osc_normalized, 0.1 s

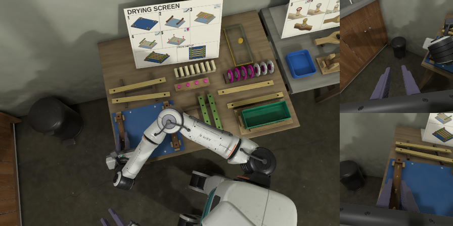R 567 -211 829, 40 -65 -64, -85 -52 -1, 23. L 475 95 975, 69 -25 -68, -34 -94 0, 31. Base. Camera 302 -119 1921, 8 -23 -97, -95 -31 -1

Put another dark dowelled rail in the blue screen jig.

[0.000, 0.000, 0.000, 0.000, 0.000, 0.000, 0.41, 0.000, 0.000, 0.000, 0.000, 0.000, 0.000, 0.52, 0.000, 0.000, 0.000]
